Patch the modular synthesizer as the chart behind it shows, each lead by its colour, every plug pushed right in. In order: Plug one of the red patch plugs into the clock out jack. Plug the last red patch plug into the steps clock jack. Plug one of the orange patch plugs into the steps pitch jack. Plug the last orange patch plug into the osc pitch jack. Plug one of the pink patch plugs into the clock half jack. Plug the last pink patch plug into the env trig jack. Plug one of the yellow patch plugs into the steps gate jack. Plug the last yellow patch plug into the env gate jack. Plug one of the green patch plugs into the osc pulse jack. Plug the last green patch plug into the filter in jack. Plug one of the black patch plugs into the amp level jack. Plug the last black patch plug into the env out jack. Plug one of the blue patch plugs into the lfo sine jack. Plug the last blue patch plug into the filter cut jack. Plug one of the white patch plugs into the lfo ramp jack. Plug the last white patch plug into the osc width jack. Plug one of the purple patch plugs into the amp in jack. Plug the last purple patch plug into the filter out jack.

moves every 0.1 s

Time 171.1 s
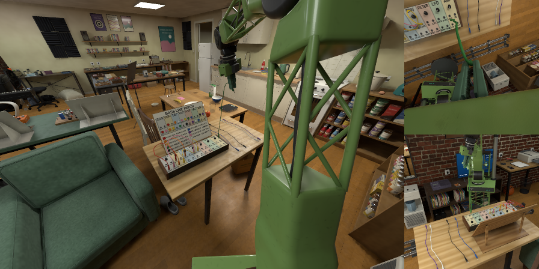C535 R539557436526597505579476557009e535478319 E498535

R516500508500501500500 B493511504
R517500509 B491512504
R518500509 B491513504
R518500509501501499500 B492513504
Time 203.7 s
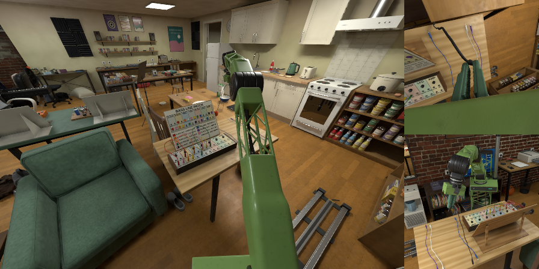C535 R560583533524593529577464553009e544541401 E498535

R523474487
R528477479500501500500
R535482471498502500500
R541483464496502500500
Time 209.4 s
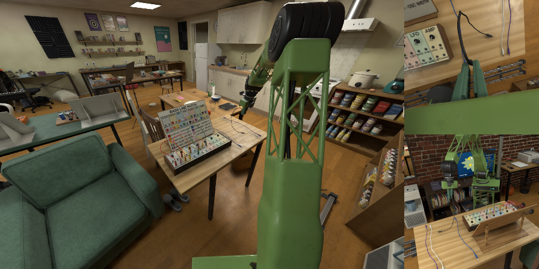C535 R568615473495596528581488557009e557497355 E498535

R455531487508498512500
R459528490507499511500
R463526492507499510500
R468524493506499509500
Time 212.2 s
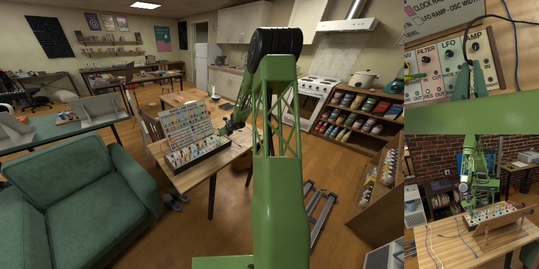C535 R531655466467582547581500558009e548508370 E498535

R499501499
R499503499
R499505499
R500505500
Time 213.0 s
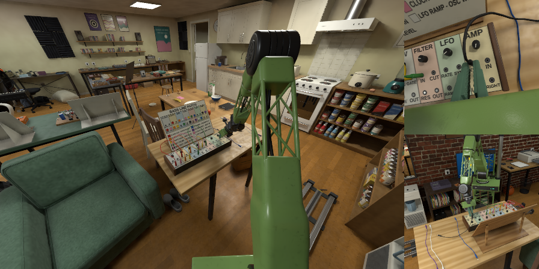C535 R530658466466582547581500558009e548510372 E498535

R500507500
R500508500
R500508500
R500509500
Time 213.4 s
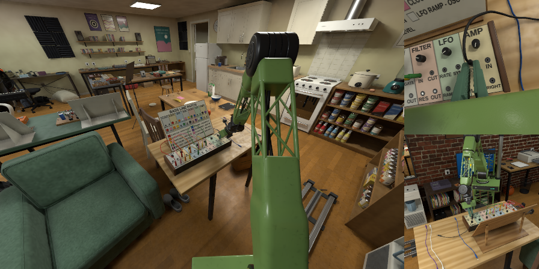C535 R530659466466581547581500558009e548511373 E498535

R500507500
R500502500
R500501500
hold
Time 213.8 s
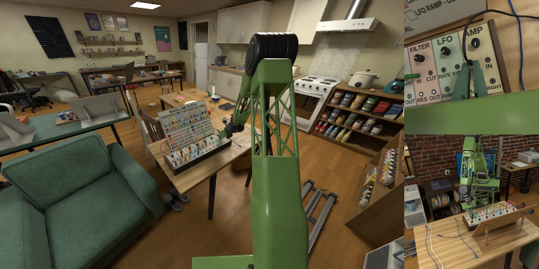C535 R530660466466582547581500559009e548511374 E498535

hold
R500501500500500500510
R500501500500500500509
hold
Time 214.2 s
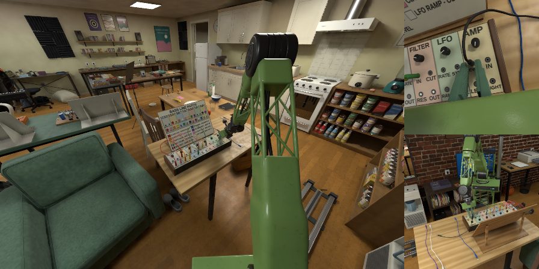C535 R530660466466582547581500558019e548511374 E498535

hold
R500498499
R502495497499500500500
R506488492
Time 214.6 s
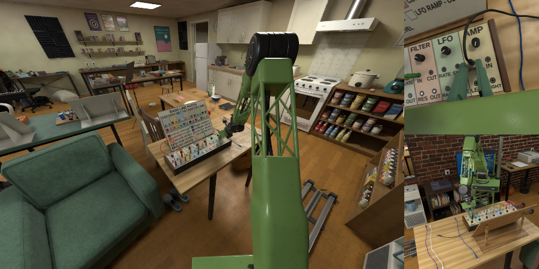C535 R531660465466582547581500559018e549510373 E498535

R511479486
R516471479
R520466473499499500500
R522467474498498499500
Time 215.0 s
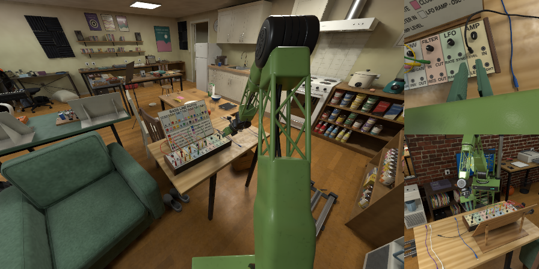C535 R537648456466582546581501559018e552501361 E498535

R522474484497497495500
R519482493496495492500
R515490503495494491500
R512497510495494491500
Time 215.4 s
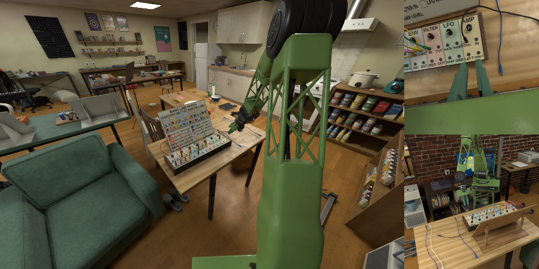C535 R546639452471587539577496564018e554496353 E498535

R510501515495493490500
R510500516495493489500
R511500518495492488500
R511501520494492487500
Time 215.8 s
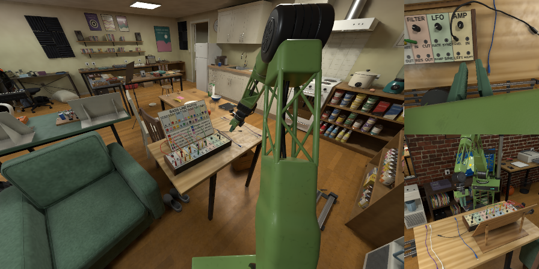C535 R550639459482594530568490573018e553499358 E498535

R512501521494491486500
R514502524493490484500
R517501527492489482500
R518501531491488480504
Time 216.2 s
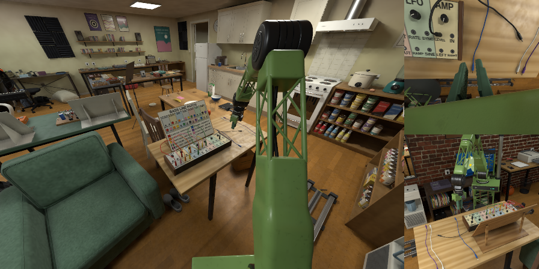C535 R556639468498598519556485582018e550506367 E498535

R519501534490486478500
R521503535490485477500
R520508535490486477500
R519514534490486478500
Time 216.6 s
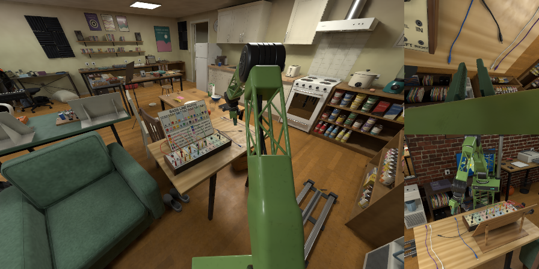C535 R565640484530595506529485594022e544519383 E498535

R518525532490485478500
R517532530490485478500
R515534527491487479500
R512531522492489482500
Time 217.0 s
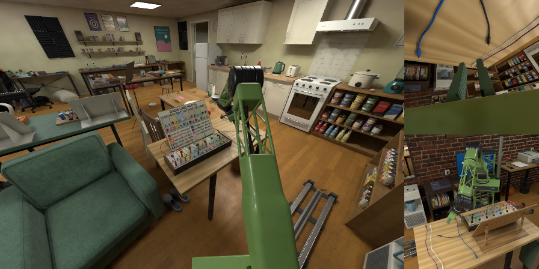C535 R572650496554584501508493599022e539539399 E498535

R508522515495492487500
R504513509497495492500
R502505503
hold
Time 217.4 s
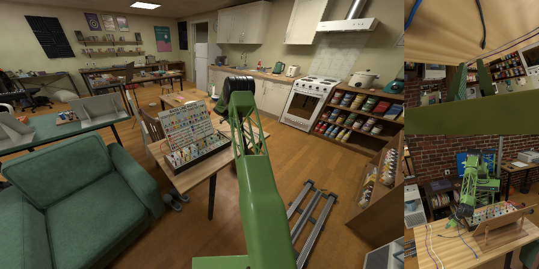C535 R576659502567574502497500600022e537548405 E498535

hold
hold
R507504505500501497500
R515509510499503494500
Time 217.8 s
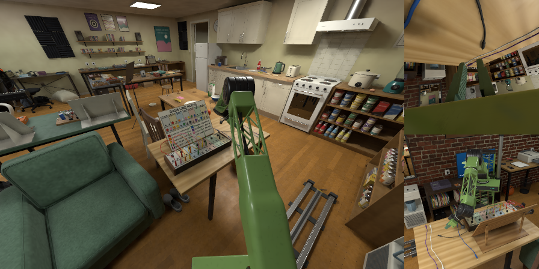C535 R577659503569573502498500600022e537549406 E498535

R524518517499506489500
R530521521500507486500
R525525518500506488500
R516523511500504492500
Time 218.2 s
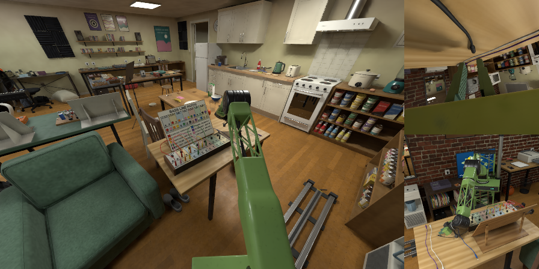C535 R587666510578562495506501600022e539568416 E498535

R507517505
R502512502500500498500
R500504500
hold
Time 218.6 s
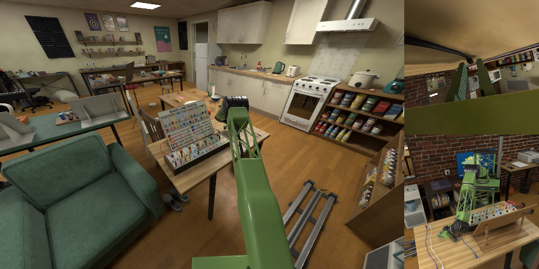C535 R589673512581558493509501600022e539574419 E498535

hold
hold
R499502499500500500496
R499503499500500500478
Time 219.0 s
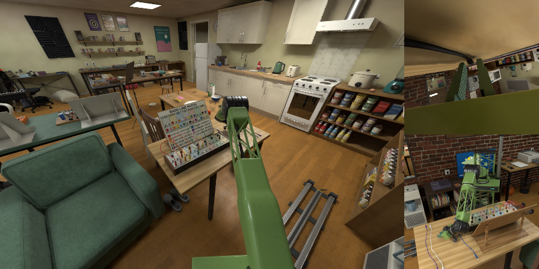C535 R589673512581558493509501600022e539574419 E498535

R499503500
hold
hold
hold
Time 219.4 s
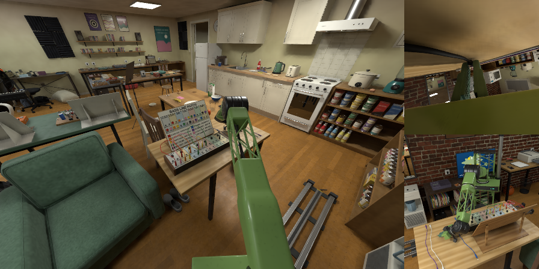C535 R589674512582557493509501600009e539575419 E498535

hold
R500496500501500500500
R500490500501501501500
R499477500502502504500
R498466499504504508500
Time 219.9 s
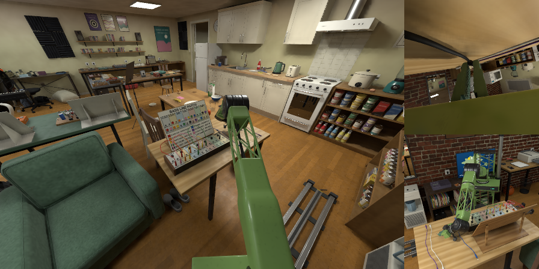C535 R589669511580559493510499600009e540571417 E498535

R496457495507506513500
R494458491510508517500
R491466480511510521500
R488477469512511523500
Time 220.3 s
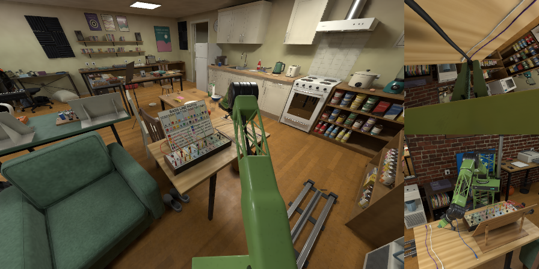C535 R587654509567574494520490597009e544551407 E498535

R485485461513511524500
R483490456513511525500
R482493455513512526500
R480493456513512525500
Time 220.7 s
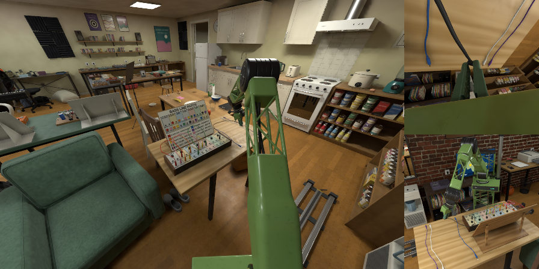C535 R579647489532595504544482588009e551526389 E498535

R479494459512511524500
R477495463512510524500
R478497470511510522500
R479498476509508518500
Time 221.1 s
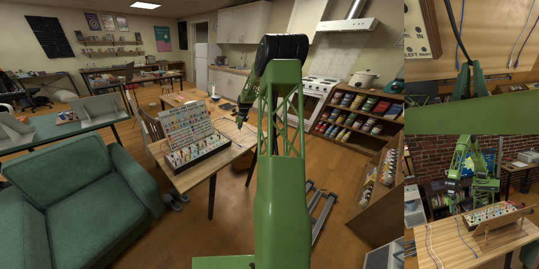C535 R569645474502598519563484576009e557510372 E498535

R480499480508507516500
R481500482507506515500
R483499484507506513500
R484500486506505512500
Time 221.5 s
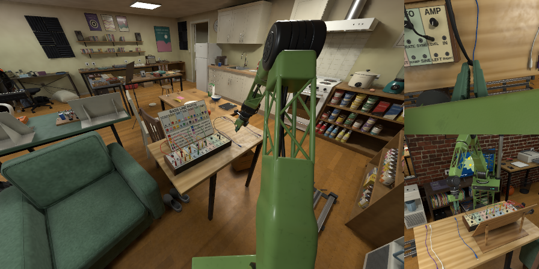C535 R561644466484594531573490568009e558504364 E498535

R485499486506505511500
R485499485506505510500
R482499484505504509500
R479498482505504509500
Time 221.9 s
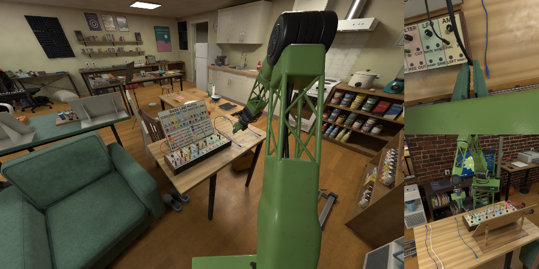C535 R554644459473587541578495562009e559501360 E498535

R475499478504504509500
R467500471503503506500
R458501464502501504500
R453500460
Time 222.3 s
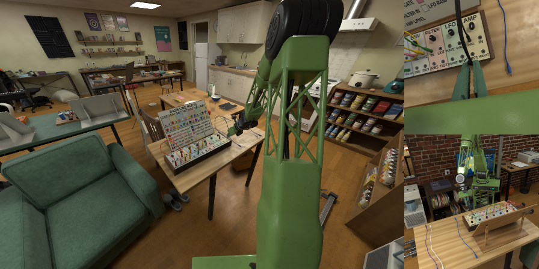C535 R542644449467582546581499558009e553496353 E498535

R453501459
R453502459
R455504461
R460510468
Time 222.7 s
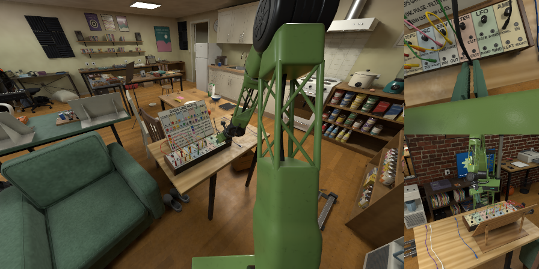C535 R522644432467582547581500558009e541491346 E498535

R467517477
R476524492
R482525505
R484518515
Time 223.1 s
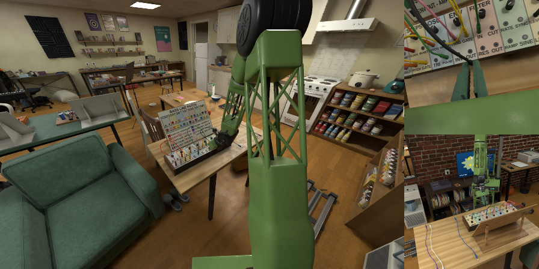C535 R507654425466582546581500558009e533495352 E498535

R486508519
R489502515
R493501509
R497499504
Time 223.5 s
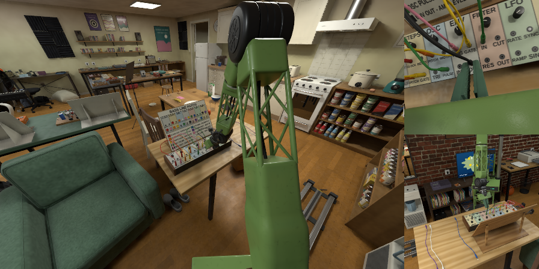C535 R503656431466582546581500558009e530498356 E498535

hold
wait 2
R501500500
hold
R501502500
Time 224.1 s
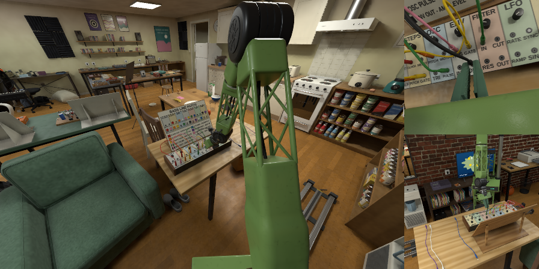C535 R503656432466582546581500558009e530498356 E498535

R501504500
R500505500
R500505500
R500506500
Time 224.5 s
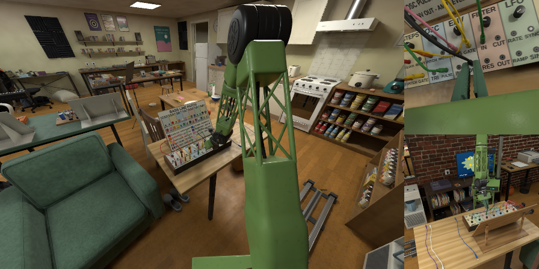C535 R503657432466582547581500558009e530499358 E498535

R500507500
R500508500
R500508500
R500508500
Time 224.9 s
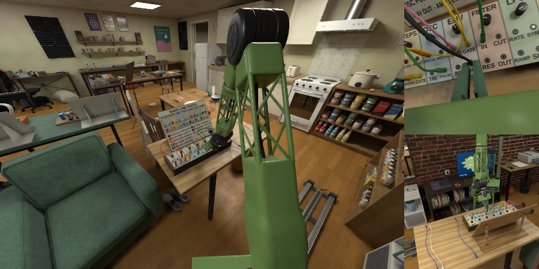C535 R503659432466581547581500558009e530500360 E498535

R500509500
hold
R500500500500500500500
R500500500499500499500
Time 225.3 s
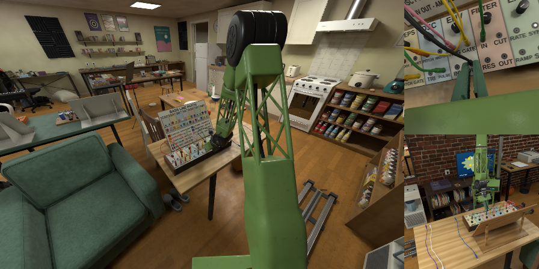C535 R503660432466581547581500558009e530501360 E498535

hold
hold
hold
hold
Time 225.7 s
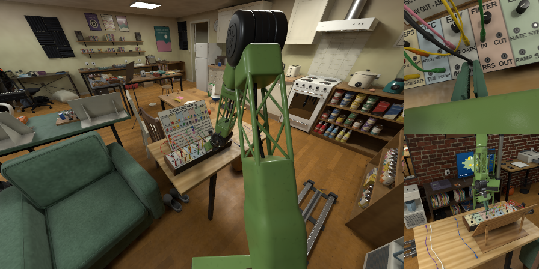C535 R503660432466582547581500558009e529501360 E498535

R500500500500500500510
R500500500500500500509
hold
hold
R501500500
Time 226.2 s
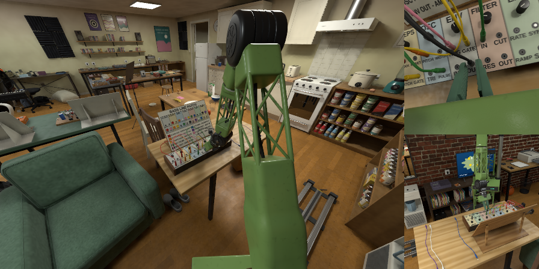C535 R503660432466582547581500558018e529501360 E498535

R502496498
R504491495
R508481489500500499500
R511473485499500498500
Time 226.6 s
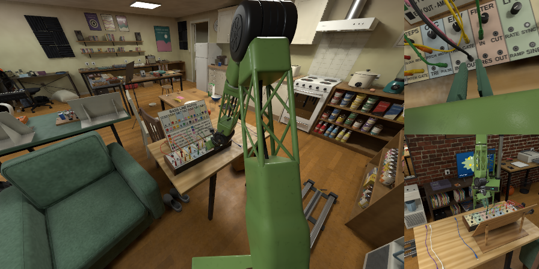C535 R505656429467582547581500558018e531497355 E498535

R510471487498499498500
R509477492496499498500
R507482495495500497500
R506483495496500497500
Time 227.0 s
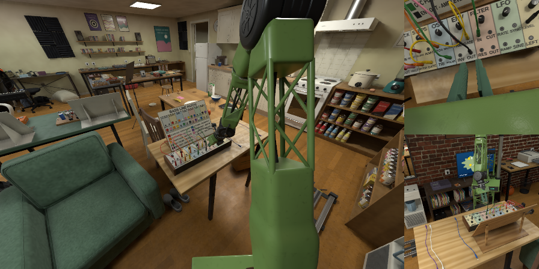C535 R509644425470586542581499559018e534489343 E498535

R505486496497500497500
R506488497497500497500
R505488498496499498500
R504489500496499498500
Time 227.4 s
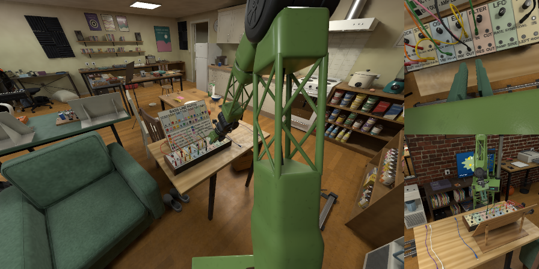C535 R511638424473589537580500560018e535486337 E498535

R504491500496500497500
R503493501496500497500
R505493501495500497500
R505492501495500496500
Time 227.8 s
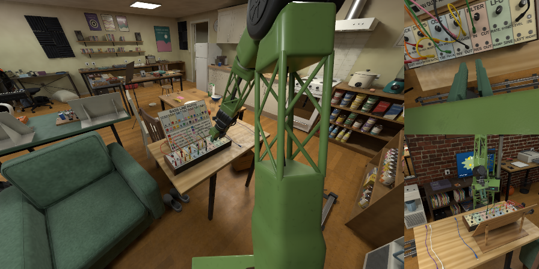C535 R513635424477592531580500560018e535485334 E498535

R506491502494500496504
R508491504492500495500
R512491507490500494500
R518496512487502492500
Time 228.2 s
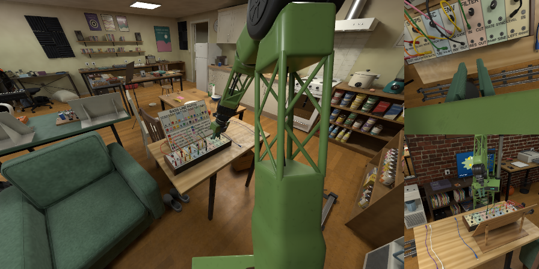C535 R517631426484597519580501560022e535485335 E498535

R528504521483504490500
R536514528480505488500
R539521531480505488500
R538524532481506489500
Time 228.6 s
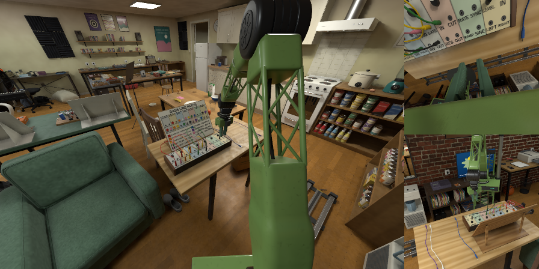C535 R531636436499600494584504554022e537496353 E498535

R537524532481506490500
R536523531481506490500
R535523531482506490500
R533522530483505490500
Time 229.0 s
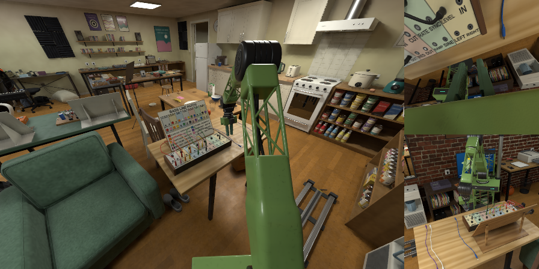C535 R547645450511594467590505544022e541516379 E498535

R532521528483505491500
R531520527483505491500
R530519527484505491500
R527519527484505492500
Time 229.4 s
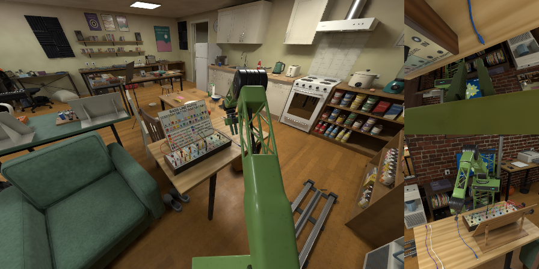C535 R563654463520578441594502535022e546540400 E498535

R525516523486504493500
R518513516490502495500
R509507509494501497500
R503504504
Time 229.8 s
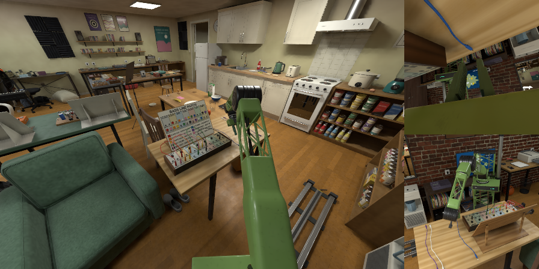C535 R569658470523568431595500531022e550559411 E498535

R501502501499500500500
hold
hold
R499500500
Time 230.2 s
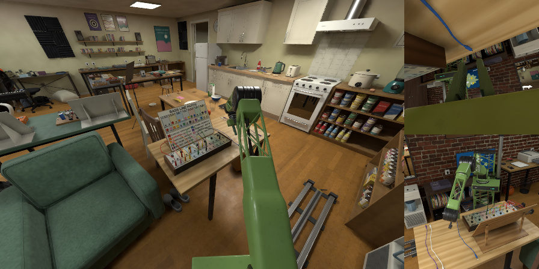C535 R570658470523568430595500531022e550560412 E498535

hold
R499500500
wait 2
R501504492498500499504
R503509483496500499500
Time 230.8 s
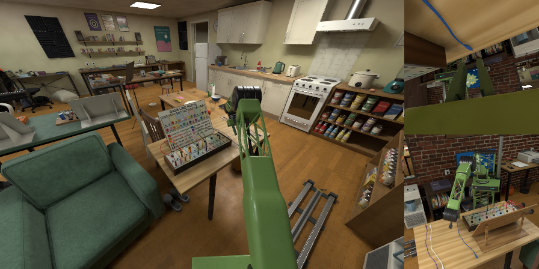C535 R569659468523567430595500531023e550560412 E498535

R506516472493501498500
R508522464492501497500
R506525470493501498500
R504523482496500499500
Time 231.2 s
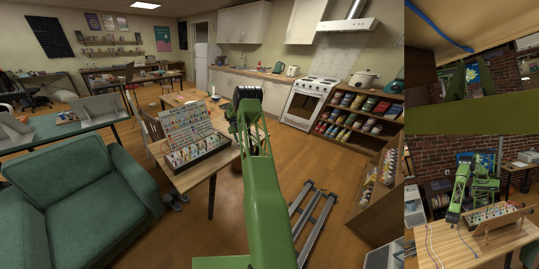C535 R572667455524559423595500530026e551560412 E498535

R502518493498500499500
R500511498
hold
hold
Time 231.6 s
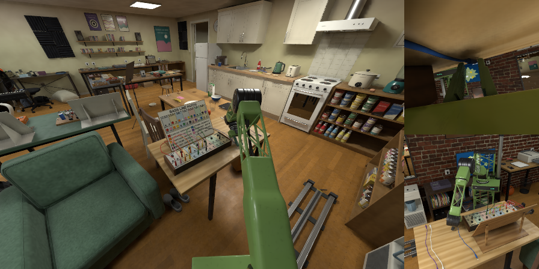C535 R572673453525557422595500530026e551563414 E498535

hold
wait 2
R501501500
hold
hold
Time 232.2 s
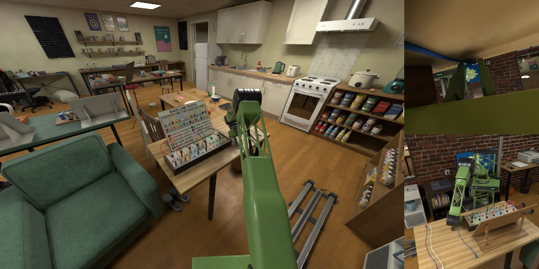C535 R573673453525557422595500530026e551563414 E498535

hold
R500501500500500500496
R501502501500499500474
hold
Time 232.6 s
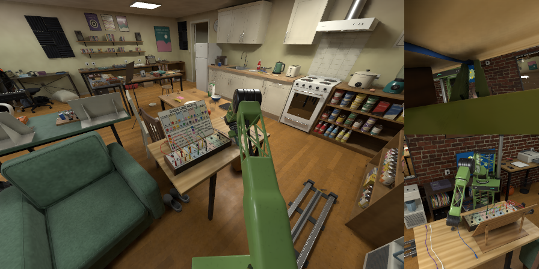C535 R573674454525557422595500531010e551564414 E498535

R500501500
hold
hold
hold
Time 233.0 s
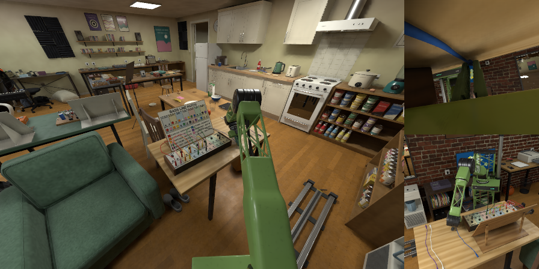C535 R573674454526557422595500531009e551564414 E498535

R500500500
R500496500
R499491500
R498482502501500501500
